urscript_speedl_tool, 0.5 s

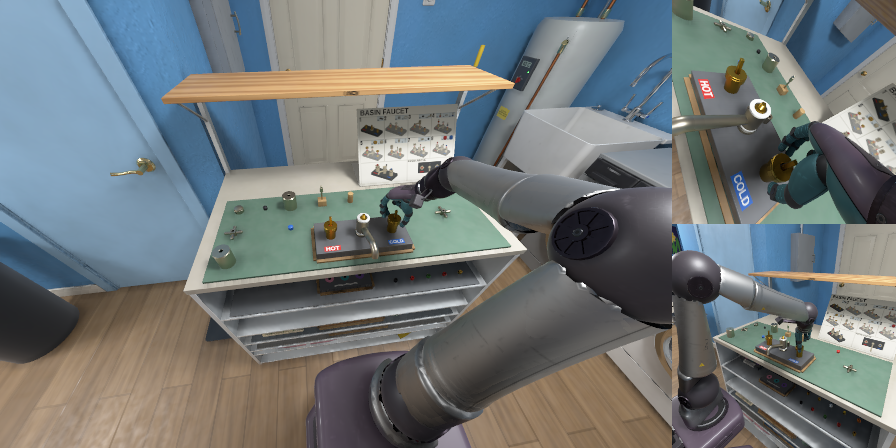R 180 484 495, 0 100 0, -68 0 73, 46, tips 15 16 125, 24 78 125, 6 77 125, -10 40 66, -22 39 59. Base. Head -7 46. Camera 580, 0 72 70, 100 0 0

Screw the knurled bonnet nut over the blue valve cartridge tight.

speedl(in_tool([-0.004, -0.003, 0.000, 0.00, 0.01, -2.10]), a=5)
rq_move(130)
set_thumb([0.000, 0.000, 0.000])
set_index([0.000, 0.000, 0.000])
set_middle([0.000, 0.000, 0.000])
set_ring([0.000, 0.000, 0.000])
set_little([0.000, 0.000, 0.000])
set_base([0.000, 0.000, 0.000])
set_head([0.00, 0.00])
